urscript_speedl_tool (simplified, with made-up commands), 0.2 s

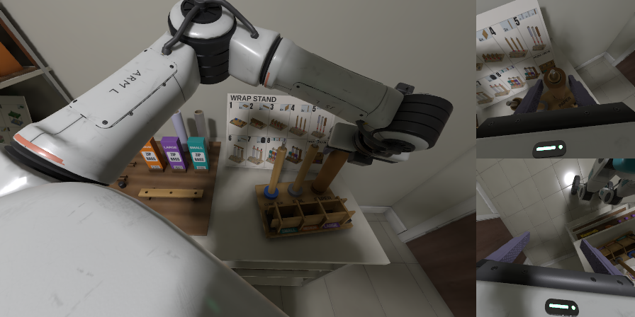R 474 214 -75, 0 100 0, -83 0 56, 128. L 296 315 336, 26 76 59, 92 -1 -40, 64. Base. Head 34 45. Camera 525, 0 71 71, 100 0 0

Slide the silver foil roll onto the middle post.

right: speedl(in_tool([0.000, 0.000, 0.000, 0.00, 0.00, 0.00]), a=5)
right: rq_move(0)
left: speedl(in_tool([-0.001, 0.001, -0.156, 0.00, 0.00, 0.00]), a=5)
left: rq_move(127)
set_base([0.000, 0.000, 0.00])
set_head([0.00, 0.00])
